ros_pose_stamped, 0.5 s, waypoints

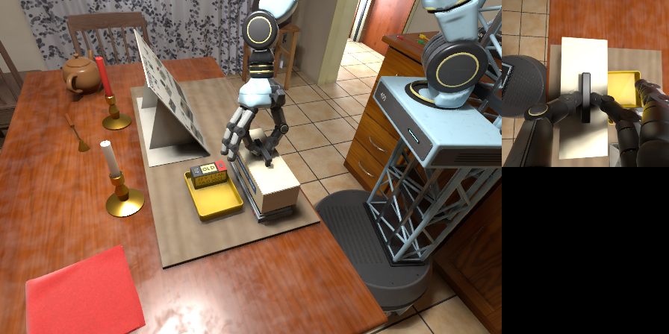R 574 144 159, -6 42 -91, 96 27 6, 8, tips 0 -16 174, 30 95 176, 0 16 177, -30 95 176. Camera 681 741 648, -10 -72 -68, -100 7 7
pose: {position: {x: 0.5741, y: 0.1440, z: 0.1593}, orientation: {x: -0.587, y: -0.781, z: -0.152, w: 0.153}}
gripper: {position: 0.0084}
thumb: {thumb_x: 0.0000, thumb_y: -0.0161, thumb_z: 0.1745}
index: {index_x: 0.0303, index_y: 0.0949, index_z: 0.1760}
middle: {middle_x: 0.0000, middle_y: 0.0156, middle_z: 0.1773}
ring: {ring_x: -0.0303, ring_y: 0.0952, ring_z: 0.1757}

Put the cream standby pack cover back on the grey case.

pose: {position: {x: 0.5743, y: 0.1440, z: 0.1511}, orientation: {x: -0.588, y: -0.780, z: -0.152, w: 0.150}}
gripper: {position: 0.0000}
thumb: {thumb_x: 0.0000, thumb_y: 0.0153, thumb_z: 0.1568}
index: {index_x: 0.0303, index_y: 0.0947, index_z: 0.1761}
middle: {middle_x: 0.0000, middle_y: -0.0345, middle_z: 0.1432}
ring: {ring_x: -0.0303, ring_y: 0.0949, ring_z: 0.1759}
